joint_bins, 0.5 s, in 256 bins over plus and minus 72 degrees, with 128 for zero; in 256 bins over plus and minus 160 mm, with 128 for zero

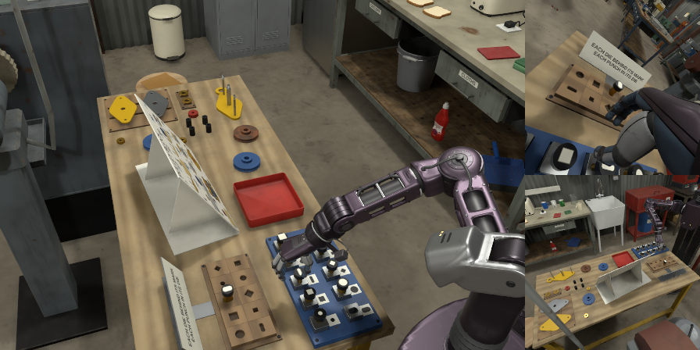R joints 105 38 -119 111 85 -32 17, 472 -28 919, -3 1 -100, 52 85 -1, 37, tips 12 14 104, 20 64 105, 5 64 105, -9 34 55, -18 33 50. Torso joints 629. Base. Camera -82 446 1843, 63 -43 -65, -57 -83 1

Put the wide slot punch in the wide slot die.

110 104 152 86 170 106 55 118 128 128 128 128 128 128 128 128 128 128 128 128 128 128 128 128 128 128 128
